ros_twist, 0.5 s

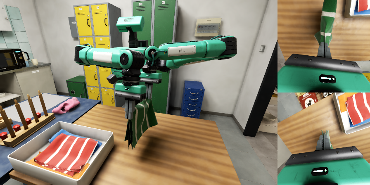R 672 183 242, 22 -1 -97, -22 -97 -4, 3. L 480 218 246, 17 0 -99, -22 -98 -4, 2. Base. Camera 1081 338 516, -89 -25 -38, -27 96 0

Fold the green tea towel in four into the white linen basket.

right_twist: {linear: {x: 0.026, y: -0.086, z: 0.032}, angular: {x: 0.02, y: -0.01, z: -0.20}}
right_gripper: {position: 0.000}
left_twist: {linear: {x: 0.034, y: -0.032, z: 0.033}, angular: {x: 0.04, y: 0.00, z: -0.21}}
left_gripper: {position: 0.000}
cmd_vel: {linear: {x: 0.000, y: 0.000}, angular: {z: 0.000}}
